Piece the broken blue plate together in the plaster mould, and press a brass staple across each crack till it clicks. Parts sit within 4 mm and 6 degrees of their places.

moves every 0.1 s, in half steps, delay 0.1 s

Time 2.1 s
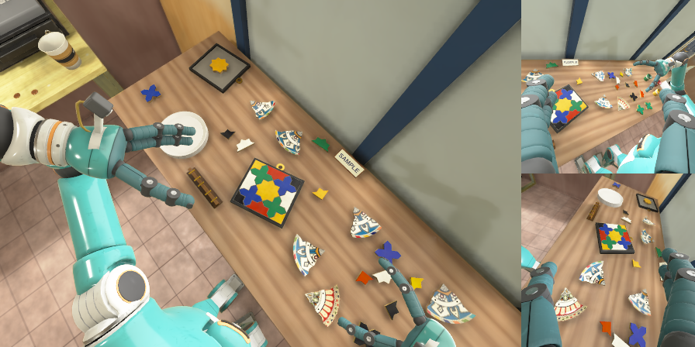C571 R550633238441552561555470578126t500425646i512574647m488574647e581648140 L466585289589546500521460411126t500575645i512426647m488426647e387626306

B509501516
hold
hold
hold
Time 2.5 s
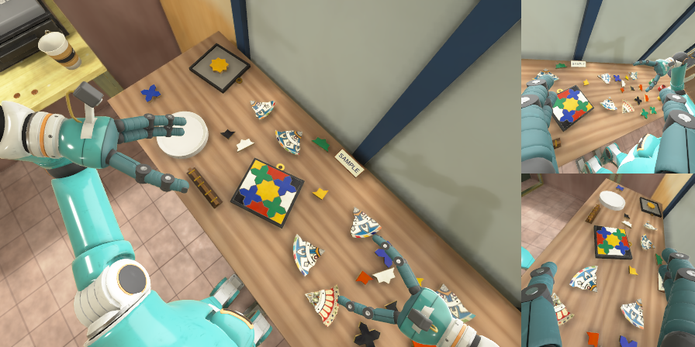C571 R549633245438552559551470581126t500425646i512574647m488574647e587648152 L463585292589546504525460412126t500575645i512426647m488426647e383626306

hold
hold
hold
hold
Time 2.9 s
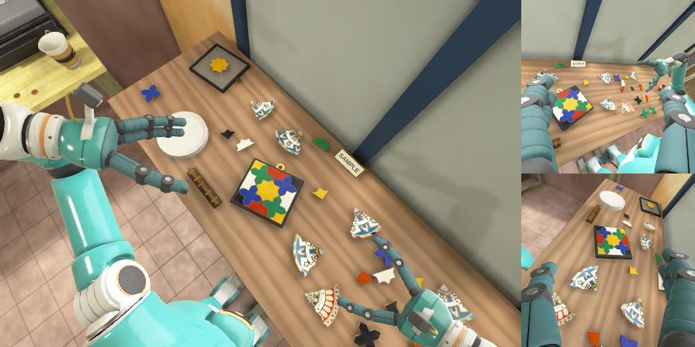C571 R549633245438552559551470581126t500425646i512574647m488574647e587648152 L463585292589546504525460412126t500575645i512426647m488426647e383626306

R510504496498500496500t500507500i500493500m500493500 L502510508502498504500
R526512493496498492500t500512500i500488500m500488500 L505522520504498508500
R549522488493496486500t500511500i500489500m500489500 L508542536507496512500
R567530483487496479500t500502500i500499500m500499500 L510558548511492518500
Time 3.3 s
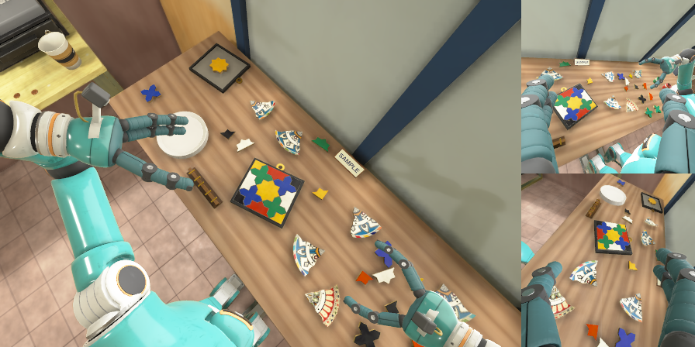C571 R553635244440556557549469582113t500434646i512564647m488564647e587647151 L464589295587549506527463411126t500575645i512426647m488426647e383627306

R579534479485496473500t500509502i500494502m500494502 L512570559515490523500
R585536476483494471500t500500499i500498500m500498500 L515576565515490525500
R589540476483492471500t500501499 L515578565517490525500
R591540476483492471500t500502500i500499500m500499500 L515576565517490525500
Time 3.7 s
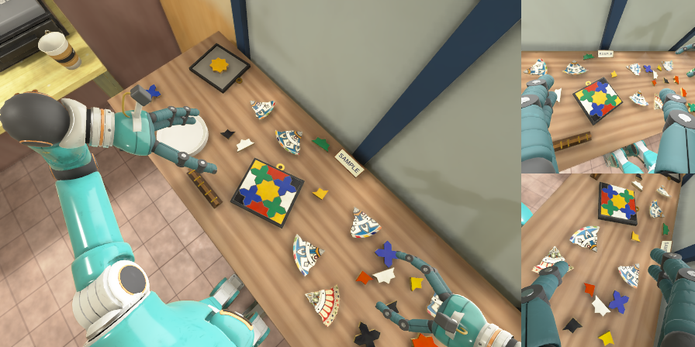C571 R574644238452575545537471588104t500438646i512560648m488560648e589641150 L467607311575564520540481410126t500575645i512426647m488426647e382632305

R589540476481492471500t500515502i500490501m500490501 L513576567517490525500
R587540478481492471500t500502501i500499500m500499500 L513578567517488525500
R587542478481492471500t500506500i500495500m500495500e504462502 L515578565517488523500
R589540476481492473500t500491498i500506498m500506498e504460502 L515578565517490523500
